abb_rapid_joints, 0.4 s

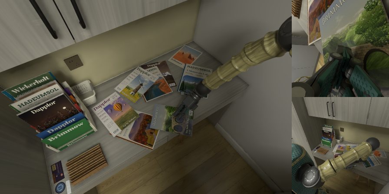R joints 108 33 10 93 32 -48 119, 671 -252 34, -10 79 -61, 9 -60 -79, 0. Torso joints 724. Base. Camera 340 66 909, 52 -20 -83, -46 -89 -7
MoveAbsJ [107.7,33.2,10.3,93.5,32.3,-48.0,118.6], vmax, fine, tool0;
g_MoveTo 0.0;
Set_torso [724.0];
Set_base [0.0,0.0,0.0];

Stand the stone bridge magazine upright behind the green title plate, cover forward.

MoveAbsJ [109.8,45.8,10.4,103.1,42.4,-44.2,108.9], vmax, fine, tool0;
g_MoveTo 57.3;
Set_base [-0.1,0.0,0.0];
